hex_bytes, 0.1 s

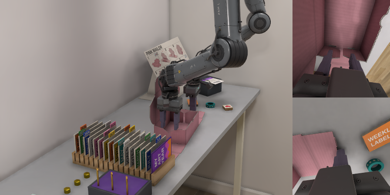R 213 753 1888, 1 100 1, 37 -1 93, 0. L 80 693 1551, -1 100 0, 92 1 -40, 47. Base. Camera 1552, -1 34 94, 100 3 0

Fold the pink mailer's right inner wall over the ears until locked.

8037C677189B7F8808FFF800800800800800800788800800800
